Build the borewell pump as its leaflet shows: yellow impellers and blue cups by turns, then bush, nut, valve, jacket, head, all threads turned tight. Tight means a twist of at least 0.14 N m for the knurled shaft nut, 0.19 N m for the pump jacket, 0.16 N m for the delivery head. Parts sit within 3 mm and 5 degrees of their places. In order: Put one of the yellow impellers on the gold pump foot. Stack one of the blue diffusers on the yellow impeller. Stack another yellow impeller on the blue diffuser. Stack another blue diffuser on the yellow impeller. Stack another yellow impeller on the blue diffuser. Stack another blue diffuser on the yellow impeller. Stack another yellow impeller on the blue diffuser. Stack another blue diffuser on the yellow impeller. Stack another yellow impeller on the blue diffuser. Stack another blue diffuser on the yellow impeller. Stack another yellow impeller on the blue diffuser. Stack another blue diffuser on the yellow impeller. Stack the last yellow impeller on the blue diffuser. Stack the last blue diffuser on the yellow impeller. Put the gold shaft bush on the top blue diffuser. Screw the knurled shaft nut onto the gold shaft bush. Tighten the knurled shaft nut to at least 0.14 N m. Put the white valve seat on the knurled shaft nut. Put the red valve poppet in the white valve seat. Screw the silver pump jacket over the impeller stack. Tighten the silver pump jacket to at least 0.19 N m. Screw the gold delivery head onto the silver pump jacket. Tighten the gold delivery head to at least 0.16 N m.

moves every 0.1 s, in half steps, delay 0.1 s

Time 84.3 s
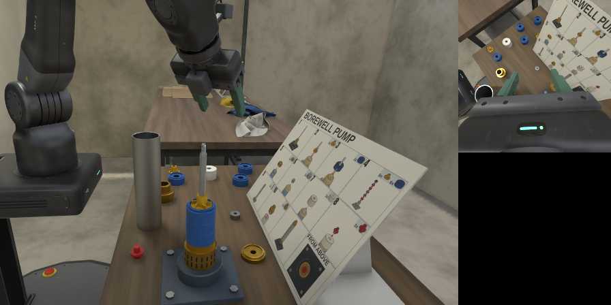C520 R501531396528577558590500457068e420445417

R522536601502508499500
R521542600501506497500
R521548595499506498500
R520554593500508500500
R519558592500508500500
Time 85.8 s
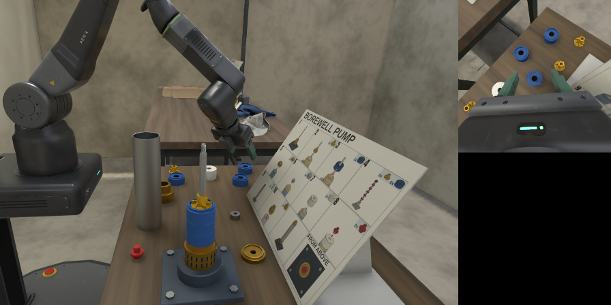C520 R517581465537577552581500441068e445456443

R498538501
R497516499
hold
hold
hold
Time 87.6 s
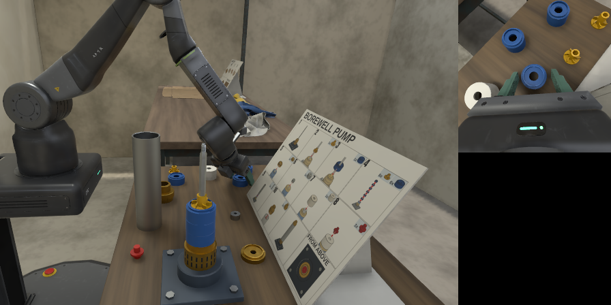C520 R517601466538577552580500441068e459468442

R497498499
hold
R500498500500500500460
R500498500500500500460
R498498501500500500460
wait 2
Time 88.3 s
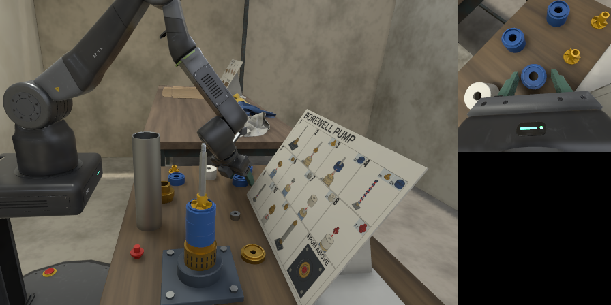C520 R517601466538577552580500441068e459469442

R497500499500500500460
R497496499500500500490
R497476495500500500490
R496450486500500500490
R492430468
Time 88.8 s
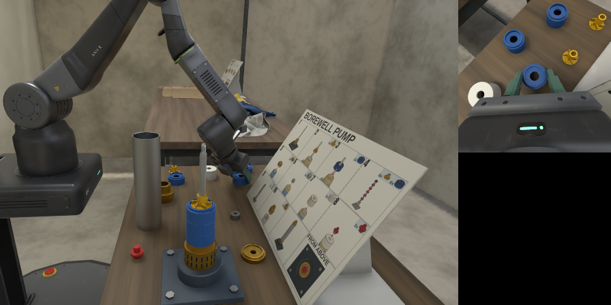C520 R517597466538577552580500441051e458467442

R487422449
R484420435
R483420431
R482420429
R481420427
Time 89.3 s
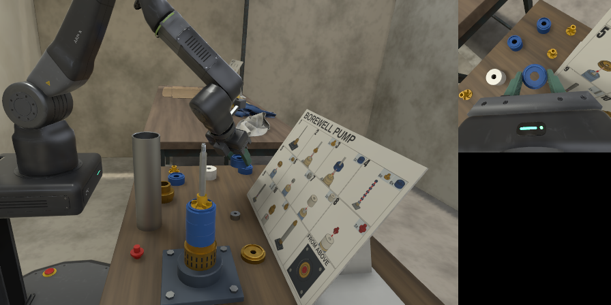C520 R514576450538576552580500440051e443454436

R483422426
R482426424
R481428423
R480428421
R479432419
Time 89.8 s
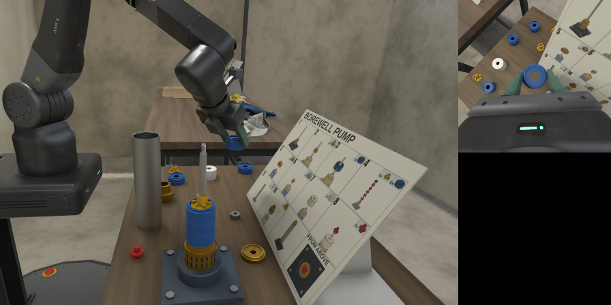C520 R509556429538576552580500440051e427446429

R479436417
R480440414
R479444412
R477448409
R477454406
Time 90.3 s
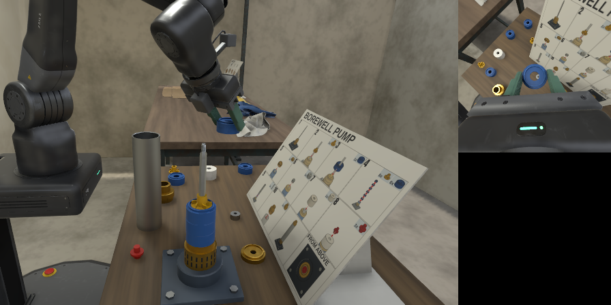C520 R503540405538577552580500440051e419443423

R476460404
R475464403
R477470401
R477478401
R477486409
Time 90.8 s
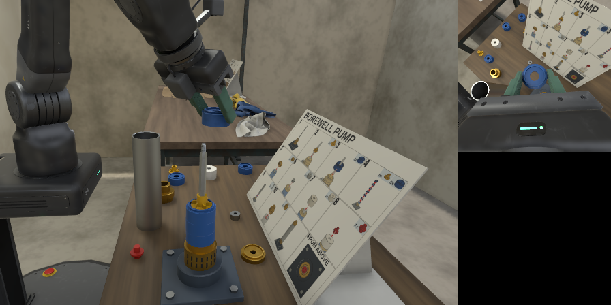C520 R497530378538577552580500441051e417445412

R480494421
R487512449
R494528478
R498522497
hold
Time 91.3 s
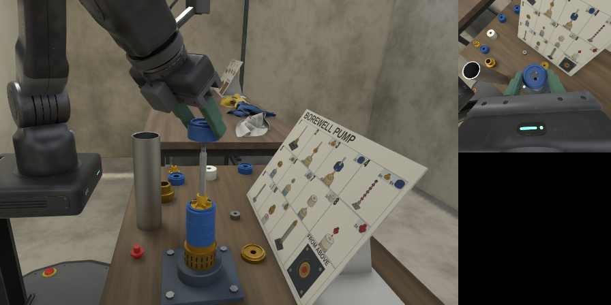C520 R494533363538576552580500441051e420450402

R498500501
hold
hold
hold
R498498504
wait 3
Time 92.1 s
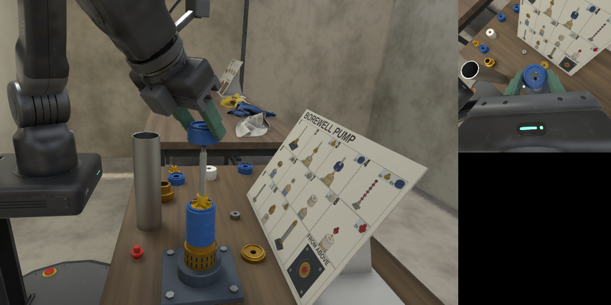C520 R494533363538577552580500440051e420450402

R498512504
R497528502
R498546501
R500560500
R499572503
R498578504
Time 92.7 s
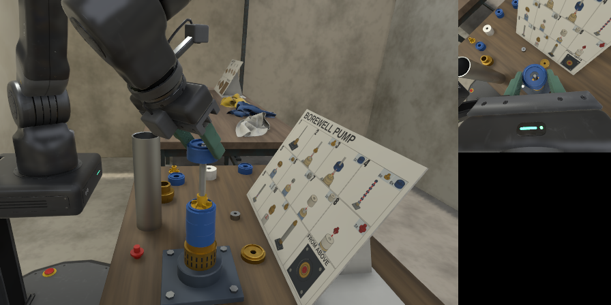C520 R494543363538576552580500441051e423453399

R498574501
R498564501
R498544501
R498526501
R498514501
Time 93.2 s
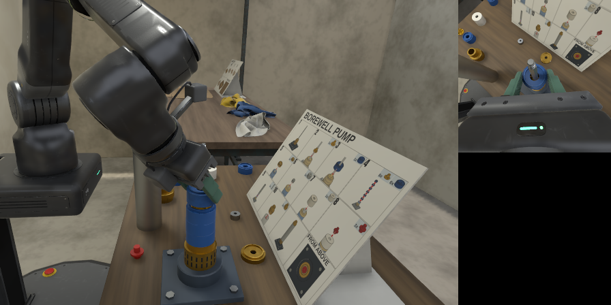C520 R494561363538576552580500441051e428458394

R498508501
R498502501
hold
hold
R498502501500500500514
hold
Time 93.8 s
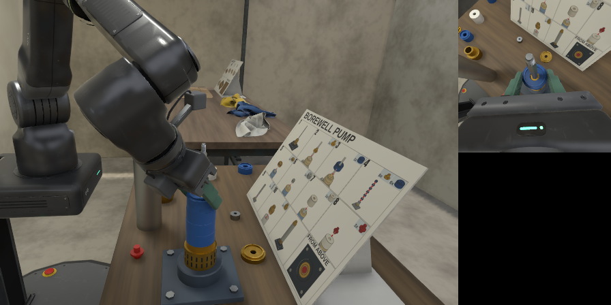C520 R494563363538576552580500441051e429459393

hold
hold
R492486495
R481466481
R473444467
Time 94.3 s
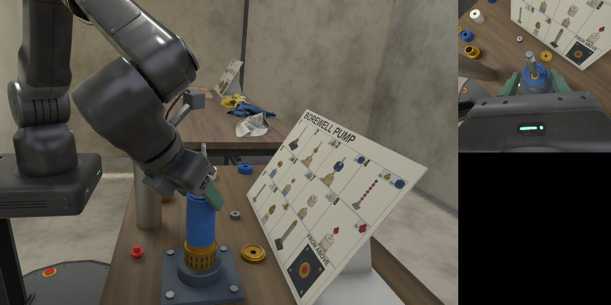C520 R493562362538576552580500441065e429459393

R468428459
R468416471500500500471
R473404498
R476406529
R469420557
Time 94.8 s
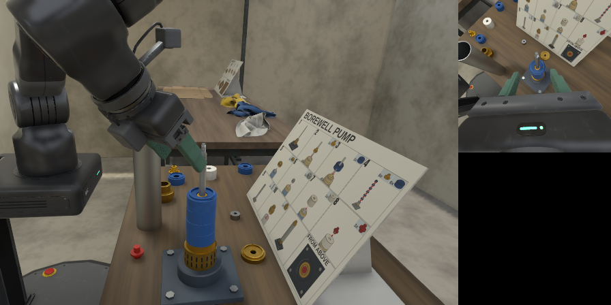C520 R485540356538577552580500440065e420453396

R463440577
R456460588
R452478593
R451492596
R452502598
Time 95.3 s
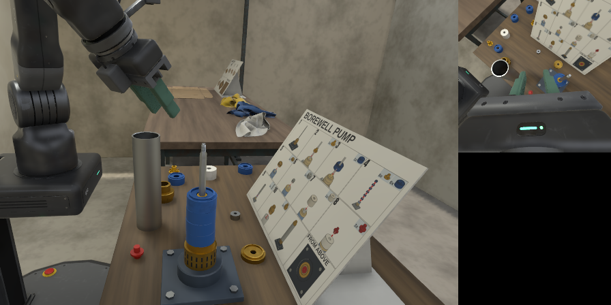C520 R474529378539577551580500440036e406441414

R456510600
R457516599
R462522599
R466528598
R472534599
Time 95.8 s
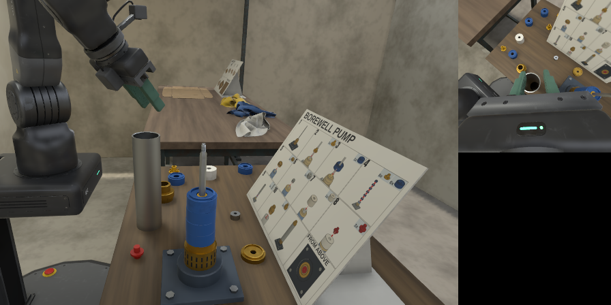C520 R463533405539576552580500440036e392435432

R476540599
R481544596
R488546594
R490550595
R495554595
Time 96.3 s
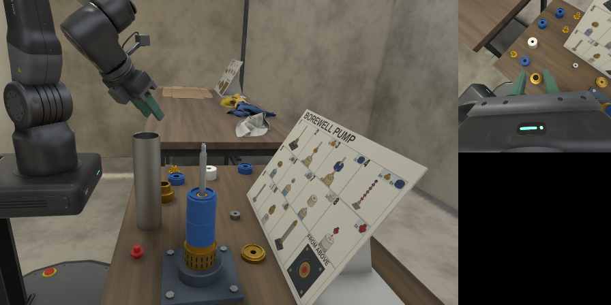C520 R458545431538577552580500440036e382434441

R498556593
R502558591
R505558588
R507560587500498500500
R508562586
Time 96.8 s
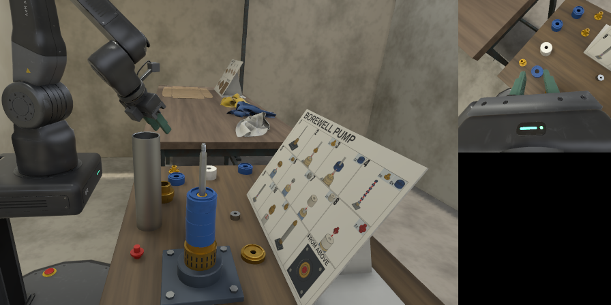C520 R458561456538577552580500441036e388434441

R510564585
R512566584
R511566580
R511562568
R509558549
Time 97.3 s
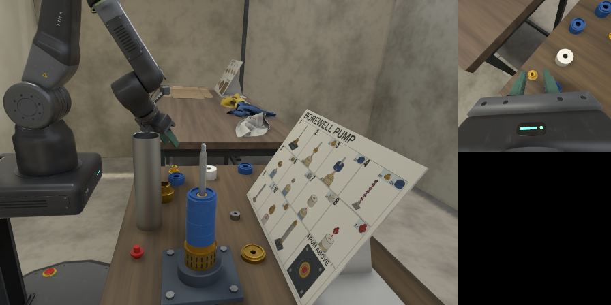C520 R460578478538577551581500441036e414440445

R507552526
R506538510
R504516502
R500502500
hold
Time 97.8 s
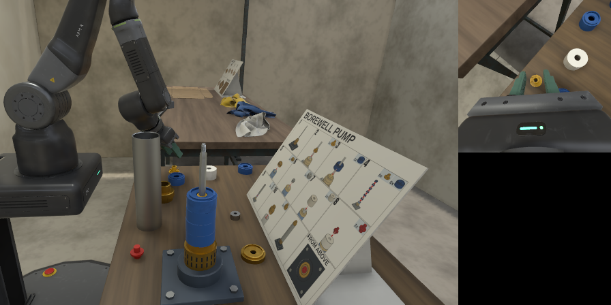C520 R461588483538577552581500441036e434449448

hold
hold
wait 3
R500524500500506500500
R499546498500510500500
R501550497500508500500
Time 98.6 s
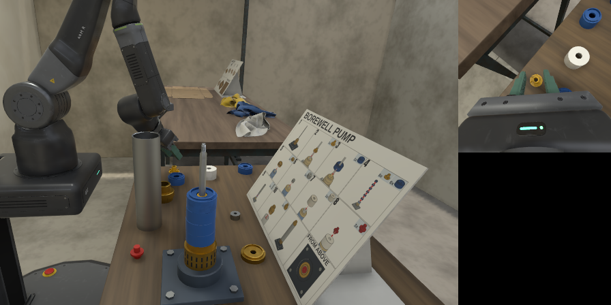C520 R461592483539577551579500439036e437451448

R501538497
R499524498
R498512501
R498506501
hold
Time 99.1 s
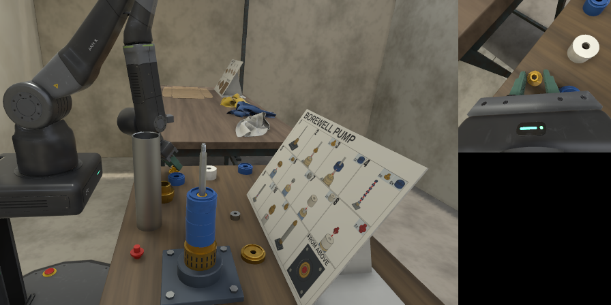C520 R461599483540577550578500437036e452461445

hold
hold
R498498501500500500464
hold
hold
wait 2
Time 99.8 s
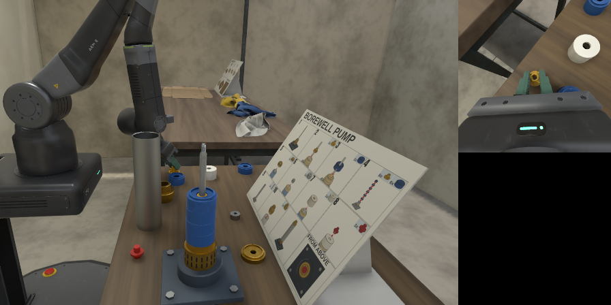C520 R461599483540577550578500437015e452462445

hold
R500486496
R501462490500502500500
R505442474500506500500
R509432454500508500500
R516428438500510500500
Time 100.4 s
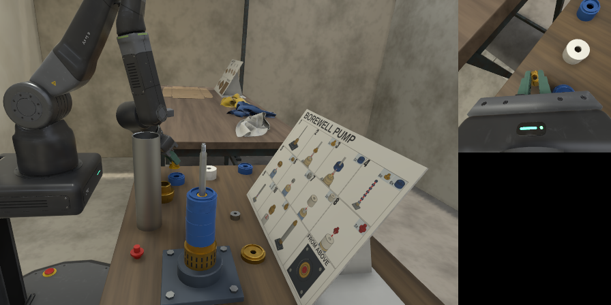C520 R462592480541577549577500436014e442453445

R519430432499512498500
R522430428497514499500
R521428424498516501500
R522428421500516500500
R524428417500518500500
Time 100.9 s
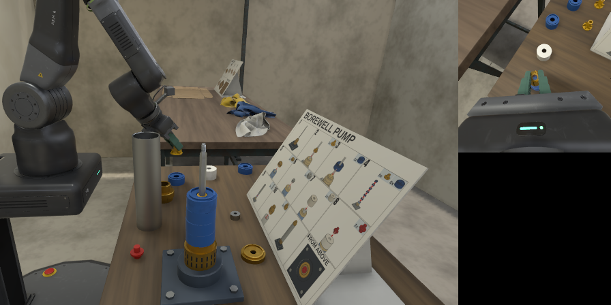C520 R467573462547577544569500428014e411438441

R525430414498518501500
R524432413498518501500
R525434412499518498500
R524436410500518500500
R525438407500518500500
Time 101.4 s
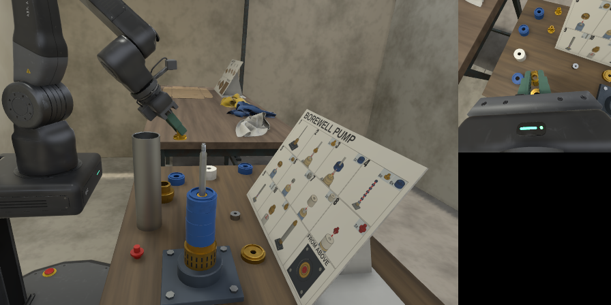C520 R474554439553576536556500417014e390434440

R527442406498518501500
R527448403498520501500
R528452401500520500500
R527456399499518498500
R527460399499516498500
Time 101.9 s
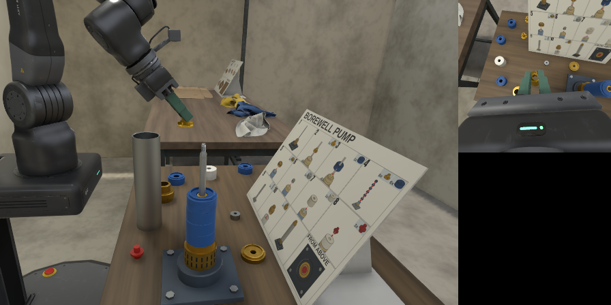C520 R481539413558577527541500409014e387434439

R529466398500516500500
R529470395500516500500
R529474395498516501500
R527478394498516501500
R527484399499514498500
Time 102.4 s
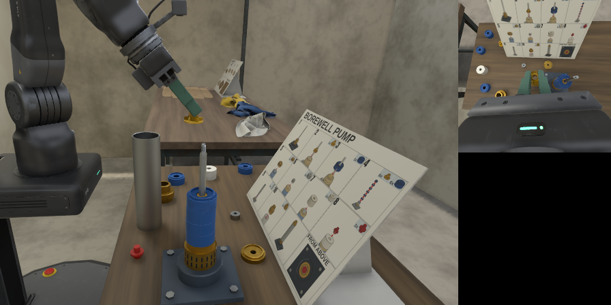C520 R488530384561577518527500404014e396436430

R523492408499512498500
R518504430499510498500
R511522460
R505526485
R501514497
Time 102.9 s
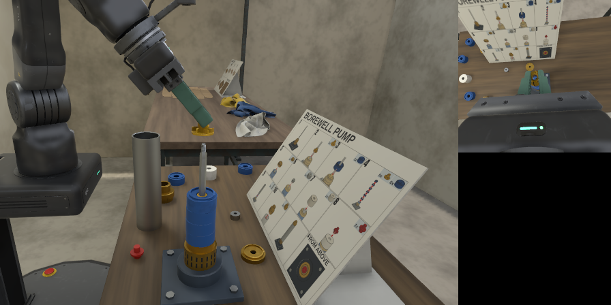C520 R494530363563577512518500402014e405439420

hold
hold
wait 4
R499506503
R500514504
R500518504
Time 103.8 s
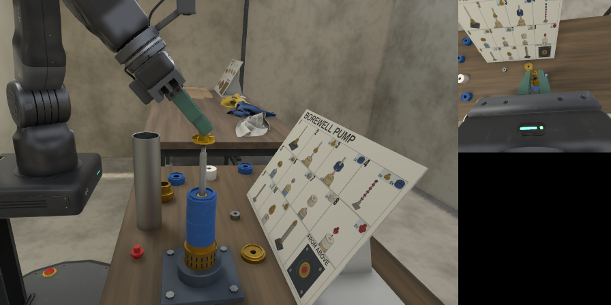C520 R494533362563576511518500402014e406440418

R499518503
R497522502
R497526502
R498540501
R499558503501500502500
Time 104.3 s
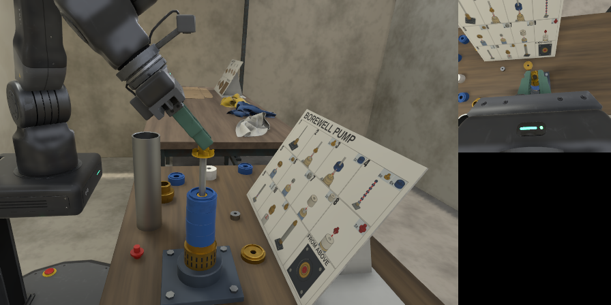C520 R494539362564576511518500402014e408441416

R499568503
R499564503
R499544503
R498526504
R498514504
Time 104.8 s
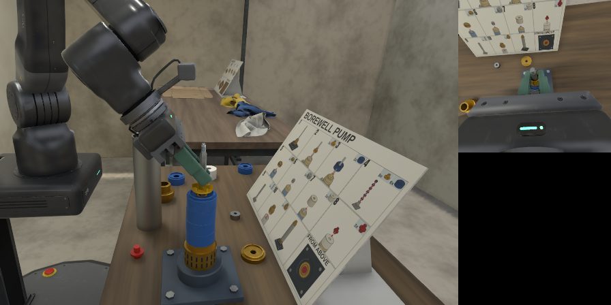C520 R495554362563577511518500402014e415445410

R499510503
hold
hold
R499504503500500500521
hold
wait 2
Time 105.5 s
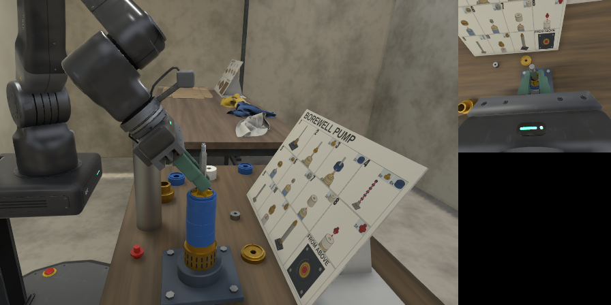C520 R495556362564576511518500402014e416446409

hold
hold
R491488501
R476470499
R458450497500498500533
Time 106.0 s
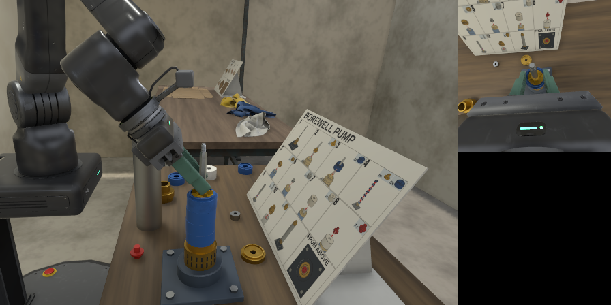C520 R493555362563577511518500402035e415445409

R445434499499492503500
R444434523499484503500
R452446560499478503500
R466462589498472504500
R477476603499470506500
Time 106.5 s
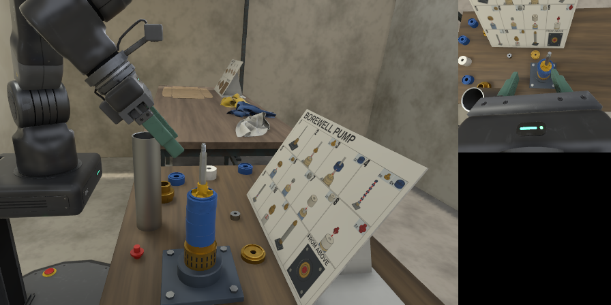C520 R480540370560578519530500405068e403439419

R482490608499468506500
R483498609499466506500
R484504608499464506500
R485512605496464505500
R486520603496464505500
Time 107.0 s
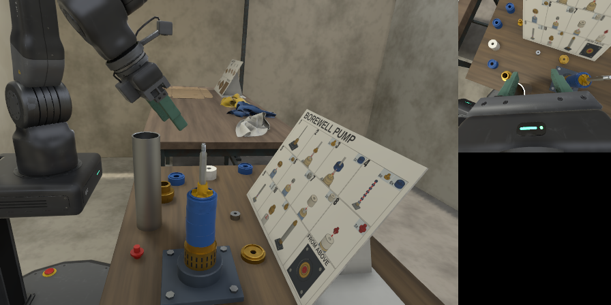C520 R475539399547581534558500419068e395436431

R485524598498464504500
R488530594498464504500
R487538593498464504500
R486544588496464505500
R487548586495464503500
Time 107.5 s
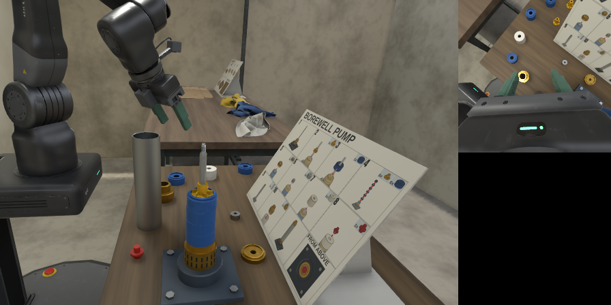C520 R472548425531584544582500443068e395435436

R487552586497464502500
R486556584497466502500
R488560583496466500500
R486564581496466500500
R487568578494468501500
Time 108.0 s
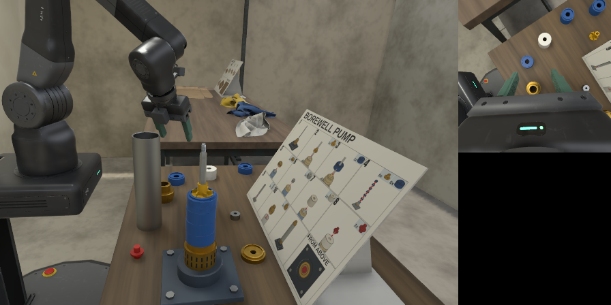C520 R468563447514587547596500473068e405437439

R488574573494468501500
R489576558496472500500
R492576540498476501500
R495568522500484500500
R498556508499490498500
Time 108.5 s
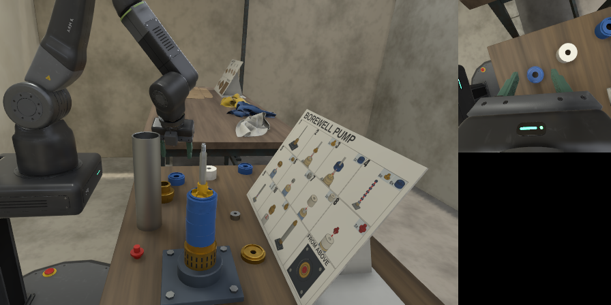C520 R466584463500589546600500499068e426444445

R498536501
hold
R497502499500500500500
hold
hold
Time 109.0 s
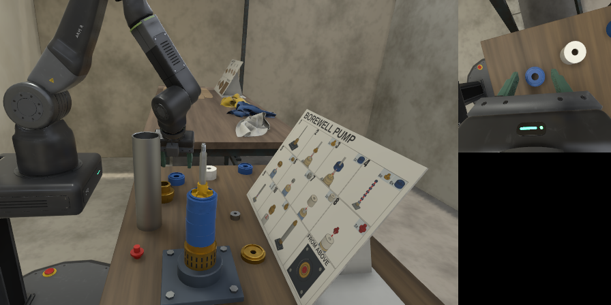C520 R466590464499589545600500502068e435449446

hold
hold
R499498498
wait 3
R499520498
R498540497
R499548498
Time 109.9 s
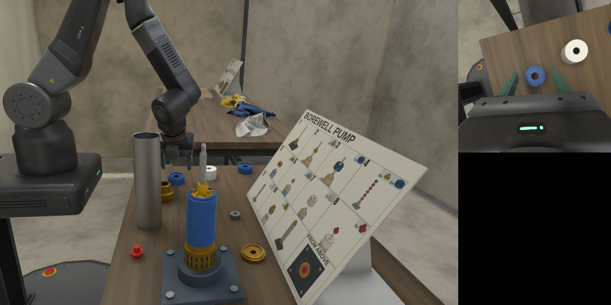C520 R466593463499589545600500502068e437450446

R497542499
R498528501
R498514501
R497506499
hold
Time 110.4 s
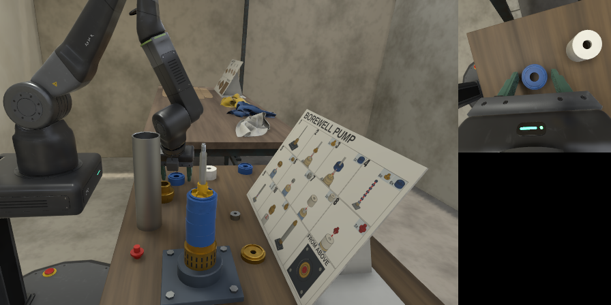C520 R466601463499589545600500501068e447457446

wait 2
R500498500500500500460
R500498500500500500460
R498500501500500500460
hold
R497500499500500500460
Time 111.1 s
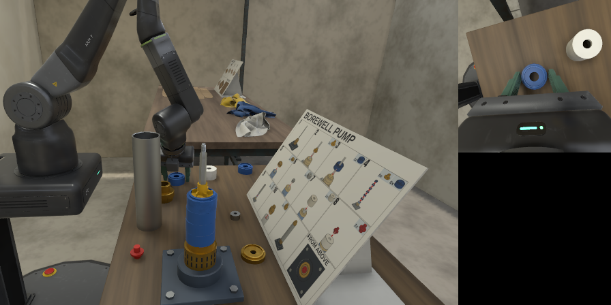C520 R466601463499589545600500501051e447457446

R497498499500500500490
R501486497500498500490
R505462492500494500490
R514440480500488500500
R527426464500478500500
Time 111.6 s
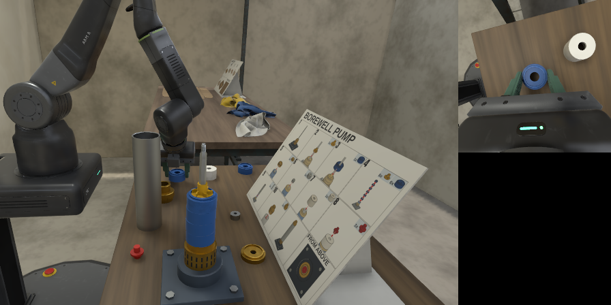C520 R467596462498589545600500505050e444455446

R538420451500468500500
R541420444500464500500
R540422443500462500500
R540426443500462500500
R537430442500462500500
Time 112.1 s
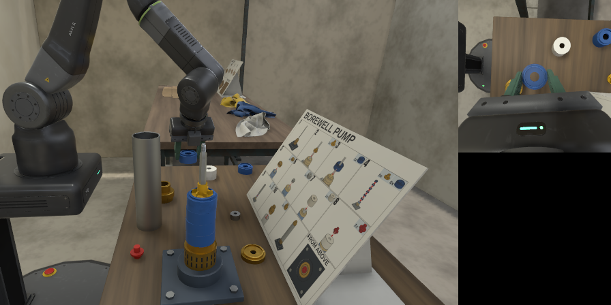C520 R477575448484589543594500535050e433448440

R535434443500462500500
R533438442500462500500
R530440442500462500500
R528440438500462500500
R527442437500462500500
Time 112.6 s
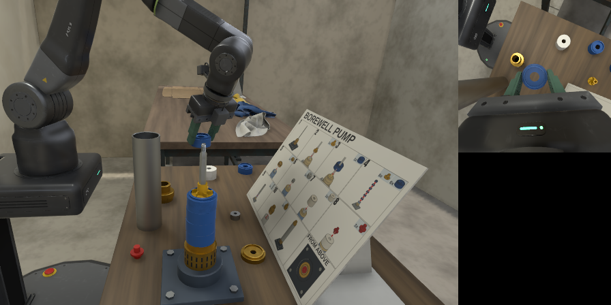C520 R486557431471589535576500565050e433448436

R523446434500462500500
R521448431500462500500
R518448426500462500500
R513452422498462501500
R509456419497462499500
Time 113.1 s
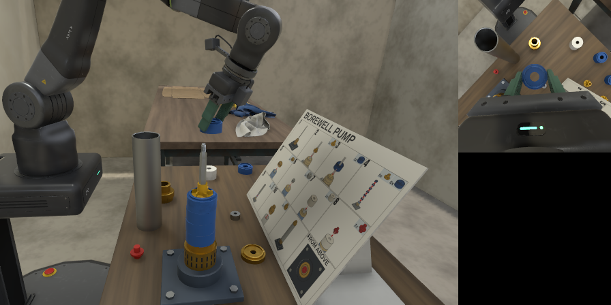C520 R493543412460589522548499588050e438451431

R506460414499462498500
R503464409500462500500
R497466403500462500500
R494470398498462501500
R489474394498462501500
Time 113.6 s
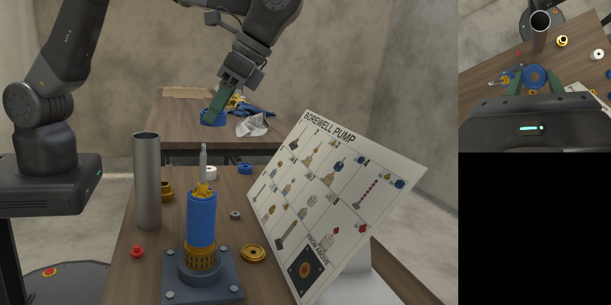C520 R494533387455589507514499599050e441455425

R488480397500466500500
R486488405499470498500
R488504427497478499500
R492522460498486501500
R497528483
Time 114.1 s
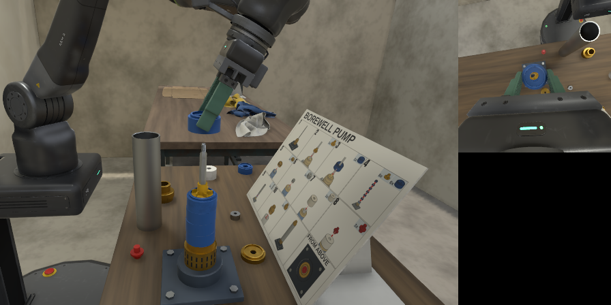C520 R492531363455589495488500599050e443458416

R498514497499498498500
hold
hold
hold
hold
hold
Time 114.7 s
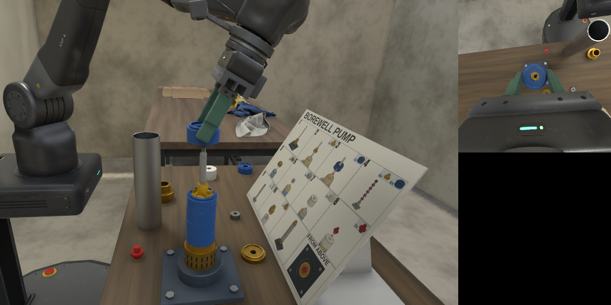C520 R492534362455589493486500599050e443459415

R498500504
hold
R497498502
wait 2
R498512501
R499530503
R499552503
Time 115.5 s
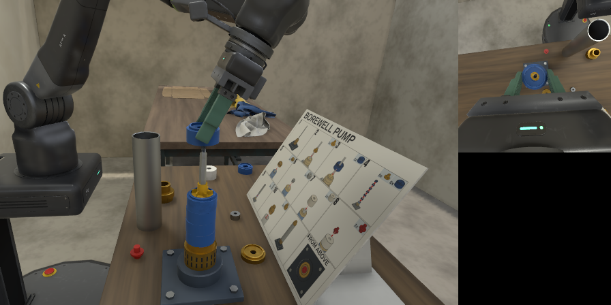C520 R492535362455589494486500599050e443459415

R498570501
R497580502
R497576502
R498552501
R498528501
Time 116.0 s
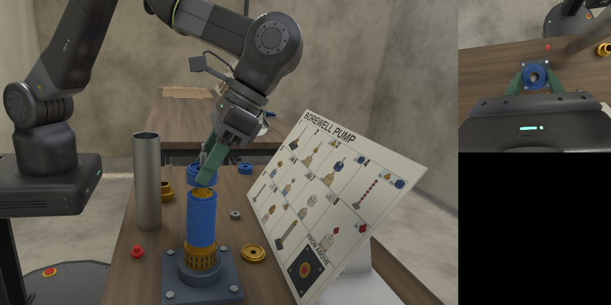C520 R492554362455589494486500599050e448464413

R497512502500500500500
R497508502
R498504501
hold
hold
